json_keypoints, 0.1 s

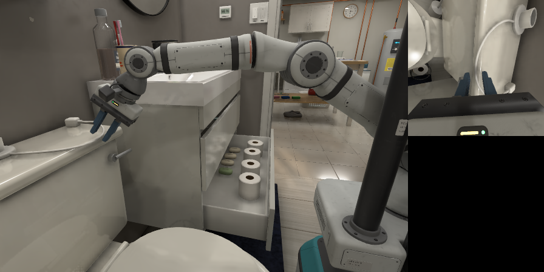R -140 819 783, -13 61 -79, -16 77 62, 26. Camera -583 396 969, 90 27 -35, 28 -96 -2
{"arm": {"points": [-124.2, 746.4, 877.5, -135.9, 801.4, 769.0, -143.2, 836.9, 797.5]}}

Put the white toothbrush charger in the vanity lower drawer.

{"arm": {"points": [-126.1, 753.9, 867.2, -137.8, 809.0, 758.8, -145.1, 844.5, 787.4]}}
